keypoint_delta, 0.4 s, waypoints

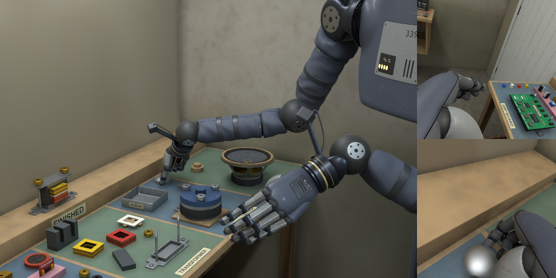R -137 664 1657, -35 94 0, -1 0 100, 28, tips 16 15 124, 15 74 125, 7 43 72, -10 40 64, -21 39 57. L 60 436 925, -75 60 29, 41 7 91, 96, tips 15 12 123, 21 -106 124, 4 -106 125, -13 -107 122, -28 -104 102. Camera 678, 0 31 95, 100 -1 0

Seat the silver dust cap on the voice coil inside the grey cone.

R500479500500500515500500485t500512498i501488498m500500495r500500496l501500497 L500500501
